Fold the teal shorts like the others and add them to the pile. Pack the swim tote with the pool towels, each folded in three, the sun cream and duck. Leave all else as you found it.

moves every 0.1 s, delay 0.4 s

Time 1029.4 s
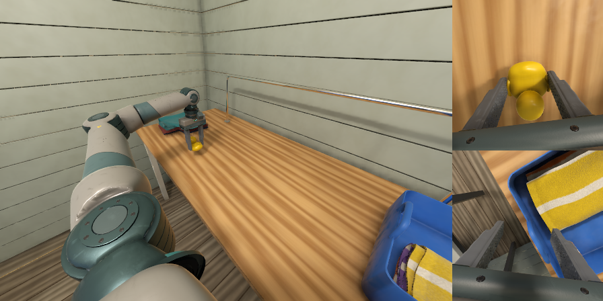C535 R666573222500600500494500600080e639534147 L463616424500600500433500426061e403560364 E550534

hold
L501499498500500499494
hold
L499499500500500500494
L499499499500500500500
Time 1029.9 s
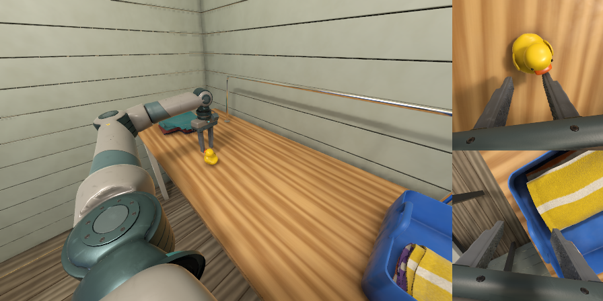C535 R666573222500600500494500600080e639534146 L476615417500600500437500422049e408560367 E550534

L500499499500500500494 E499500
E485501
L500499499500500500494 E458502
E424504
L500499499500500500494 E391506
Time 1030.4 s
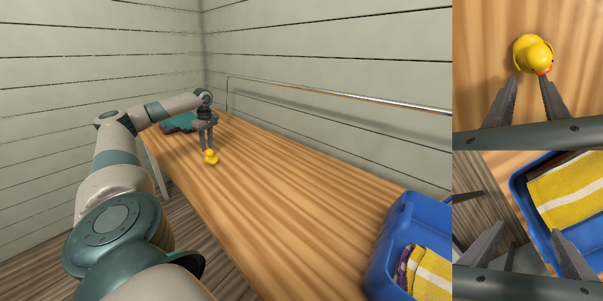C535 R666573222500600500494500600080e639534147 L476616417501600499437500423031e408560367 E550534

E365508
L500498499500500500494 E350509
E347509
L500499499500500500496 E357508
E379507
